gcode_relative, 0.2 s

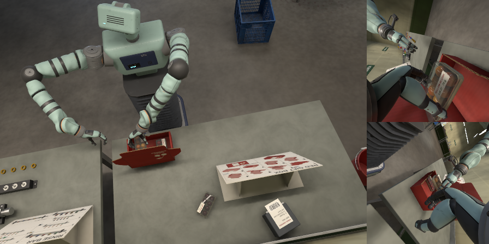R 472 -300 943, 34 0 -94, 1 100 0, 40, tips 12 13 104, 18 66 105, 3 66 105. L 520 -93 927, 47 0 -88, 1 100 0, 58, tips 13 6 104, 18 -65 105, 4 -64 105. Base. Camera 1011 179 2096, -44 -1 -90, 17 98 -9

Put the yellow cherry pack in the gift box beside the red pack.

T1 G91 G1 X0.0 Y0.0 Z0.0 A0.0 B0.0 C0.0 S39.9
T2 G91 G1 X6.8 Y0.0 Z-18.3 A0.0 B0.0 C0.0 S43.2
